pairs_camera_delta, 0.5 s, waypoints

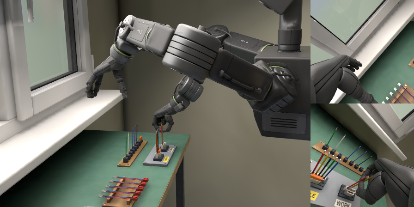R 24 105 1487, -3 95 31, -88 -17 44, 0, tips 15 32 90, 16 43 92, 6 38 53, -9 36 46, -19 35 42. L -130 -25 1147, 3 97 25, 92 7 -38, 81, tips 13 10 103, 18 -89 104, 3 -90 105, -11 -90 102, -24 -88 86. Base. Camera 546, -3 -97 -24

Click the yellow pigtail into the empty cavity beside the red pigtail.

R: position x=+1 y=+8 z=+2 thumb thumb_x=+2 thumb_y=+10 thumb_z=-6 index index_x=+2 index_y=-9 index_z=-7 middle middle_x=+0 middle_y=+0 middle_z=-1 ring ring_x=+0 ring_y=+0 ring_z=+0 little little_x=+0 little_y=+0 little_z=+0 | L: position x=+0 y=+0 z=+0 rotation rx=+0.0 ry=+0.0 rz=+0.1 | base forward=+0 left=+0 turn_left=+0.0
